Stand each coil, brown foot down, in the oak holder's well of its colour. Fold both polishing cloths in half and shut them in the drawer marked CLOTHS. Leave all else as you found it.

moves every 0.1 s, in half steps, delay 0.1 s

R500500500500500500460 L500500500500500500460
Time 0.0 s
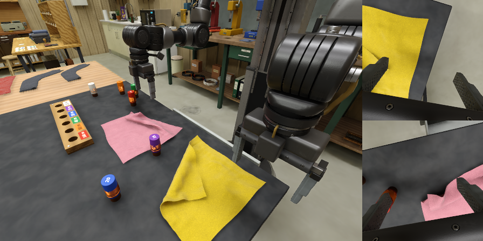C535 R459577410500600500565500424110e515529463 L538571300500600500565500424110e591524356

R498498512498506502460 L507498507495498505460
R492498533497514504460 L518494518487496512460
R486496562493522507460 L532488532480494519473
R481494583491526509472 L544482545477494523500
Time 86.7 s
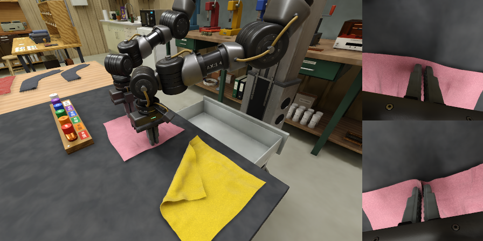C535 R443597397500600500581500558005e491517450 L473597354500600500419500442004e548522362

hold
hold
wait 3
L500496500
L502490500500500500540
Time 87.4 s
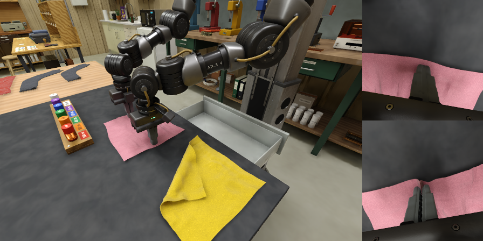C535 R443597396500600500581500558002e491517450 L473597354500600500419500442000e548522362

L502490498500500500540
R502506504 L502496500500500500540
L500500500502500500540
L498500500500500500538
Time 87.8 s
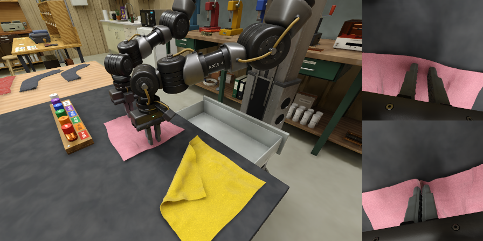C535 R443597396500600500581500558002e491517450 L474595354500600500419500442025e549522362

hold
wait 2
L500502500
L500506500
L500510500
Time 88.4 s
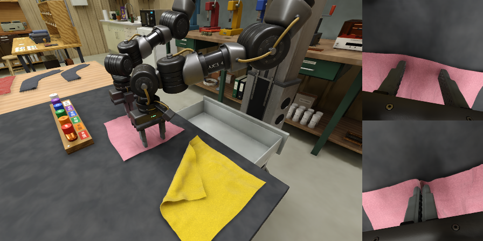C535 R443597396500600500581500558002e491517450 L473595354500600500419500442056e549522362

L500512500
L498510500
hold
hold
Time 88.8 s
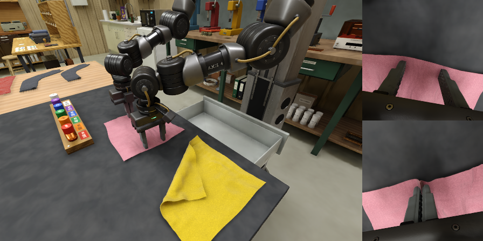C535 R443597397500600500581500558002e491517450 L474597354500600500419500442055e548522362

R502508502502500498500
hold
hold
hold
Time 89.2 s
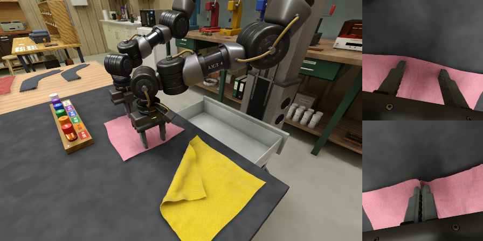C535 R443597396500600500581500558002e491516450 L474597354500600500419500442055e548522362

L498508500
L500508500502498500500
L500508500502498500495
hold
L500508500500500500490
L500508500500500500490
L500510500500500498490
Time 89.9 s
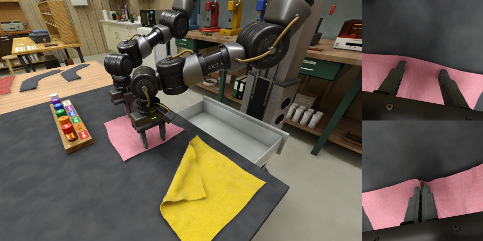C535 R443597396500600500581500558002e491516450 L474597354500600500419500442055e548522362

hold
hold
L500508500502500500490
L500508500502500500490
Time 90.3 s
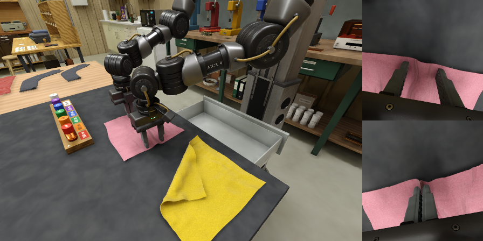C535 R443597396500600500581500558002e491516450 L473597354500600500419500441046e548522362

hold
L502510500500500500490
L502510502500500498494
L502510502500500498490
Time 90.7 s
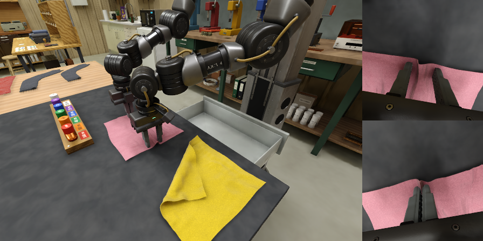C535 R443597396500600500581500558002e491517449 L473597354500600500419500441035e548522362

L502508500
L502508500500500500497
L502510500
L502510500500500500496
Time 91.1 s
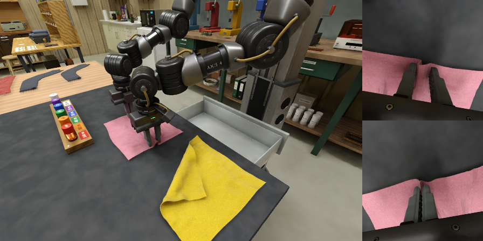C535 R443597396500600500581500558002e491517449 L473597354500600500419500441023e547522362

hold
L502508500502500500495
hold
L502510500500500498496
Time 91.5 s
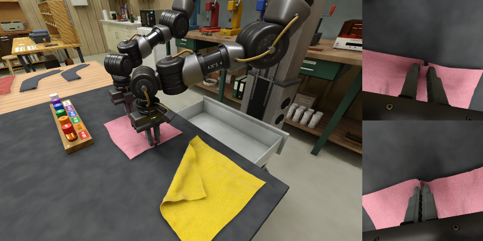C535 R443597396500600500581500558002e491516450 L473597354500600500419500441015e548522362

hold
L502510500500500498494
L502510500502502500494
L502510500502502500495
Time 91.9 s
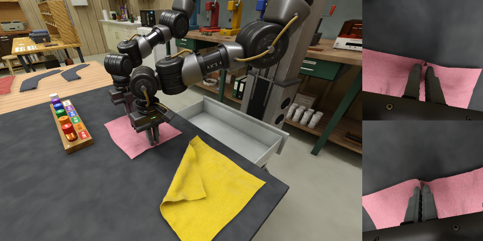C535 R443597396500600500581500558002e491516449 L473597354500600500419500441009e547522362

L502508500500500500495
hold
L504510499
hold
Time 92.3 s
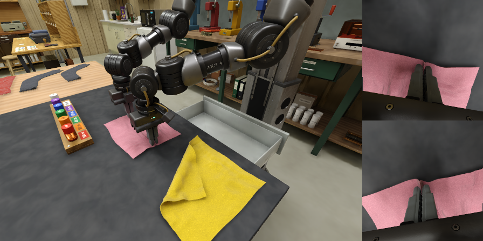C535 R443597396500600500581500558002e491517449 L473597354500600500419500441003e547522362

hold
R504490503498500500500 L508492501500500500500
R508470503496500502500 L512472500500500502500
R512444500495498505500 L516444502501498506500
R516422500495498507500 L519420504499498510500
R520410501491498509500 L521406505500498514500
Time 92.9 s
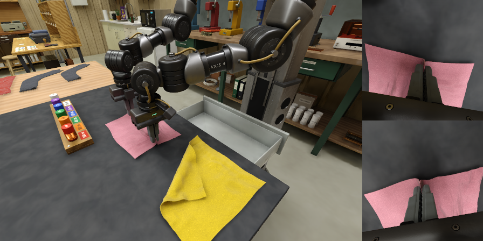C535 R444594397499600499581501558002e495520452 L474594354499600500419499441002e552524362

R520404501489498511500 L523402503498498518500
R526406501488496514500 L529404502499498524500
R536410501488498514500 L543412507497498527500
R559430506484498514500 L566434510499498524500
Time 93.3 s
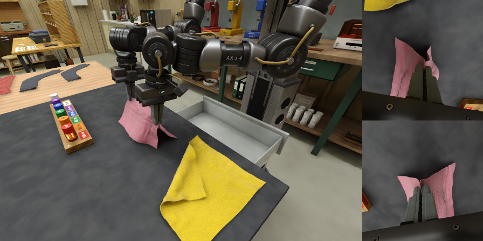C535 R447577397493599493580510559002e506525453 L478576355489599499420491440002e563529362

R578450508484498514500e598532528 L584458513499498520500
R592476510485496510500e598530542 L599482513500498512500
R598490511491496505500e587526551 L603496515501498506500
R600502511492498501500 L603504515
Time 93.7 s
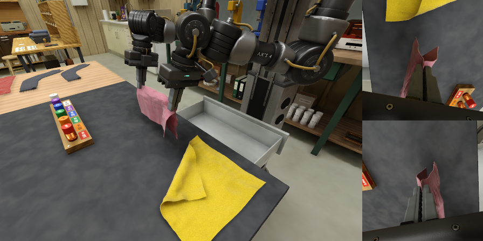C535 R461565398484597482577524559002e523531456 L493564357473596498424477439002e582534363

R600506511494498499500 L601506515502498498500
R600506511496496497500 L603506515e602496491
R601506513497496494500 L605506515501498496500
R600504511497496494500 L605506515501498496500
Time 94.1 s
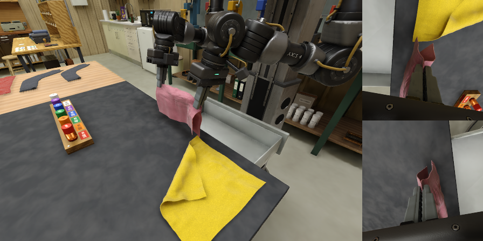C535 R480565400484596478576526559002e538534465 L512565359473596499425478438002e601535363

R596506512497498494500 L601506513501498494500
R580504510497498494500 L584504513501498494500
R562504508499498494500 L566504510501498494500
R537502503 L539502505
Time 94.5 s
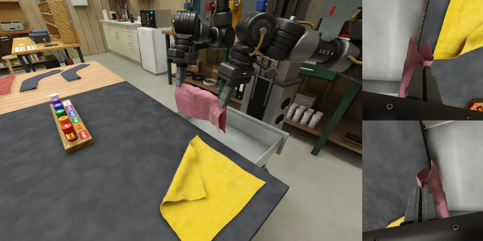C535 R498566402488596476576525560002e548534472 L531566362476597499425481437002e619532361

L516502502
R502502500
hold
hold
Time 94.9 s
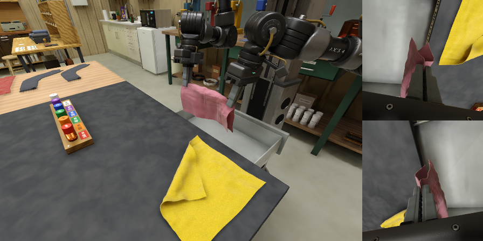C535 R502566402490596476576523561002e551533474 L536566362478597499425482436002e624530361

R500520502502498500500 L500522500501500496500
R500544502504498499500 L500544500501500494500
R498568500506500497500 L500568500501500494500
R496580501508500497500 L498578500499500494500
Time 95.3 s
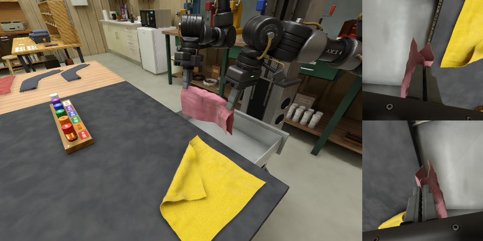C535 R503570402490597477576522561002e549534476 L536570362480598500424484436002e623531362

R498588500508500497500 L500588500499500492500
R500592502508500497500 L502590498499500492500
R500592502508500497500 L502592498501500492500
R502590504507500495500 L502588502501500492500
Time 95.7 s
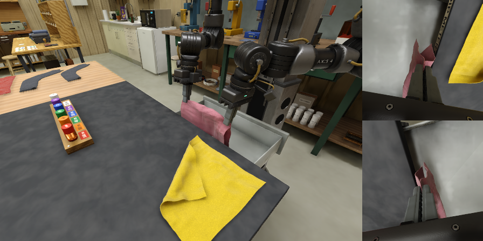C535 R502586402492598482576518562002e536535482 L536586362485599499424488437002e622531365

R509586511507500495500 L511586509501500492500
R521580521509500495500 L522578517501500492500
R539564535510500497500 L543564533501500492500
R555548547510498497500 L558546545501500492500
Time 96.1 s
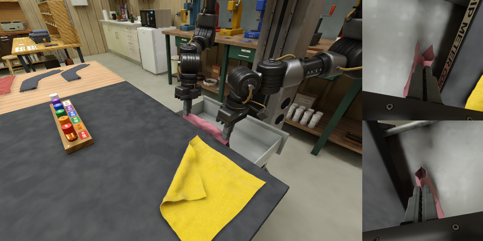C535 R504602404495599488577512563002e527534483 L537603364490600500423493436002e619532369

R563538554507498495500 L565538552501500492500
R564540556507498495500 L565540554501500492500e531490508
R562548555510500497500 L561546551501500492500e524492511
R557554551510500497500 L558552547501500492500
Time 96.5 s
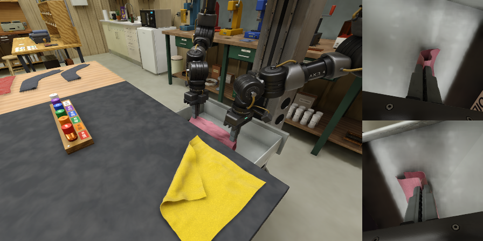C535 R515611413498600493577506564002e528534489 L549611373495600501423497436002e624530368

R550558546510500497500 L552556540499500494500
R543556539508500497500 L547558536497500494500
R534550530 L536550530
R523538523 L525538521500500498500
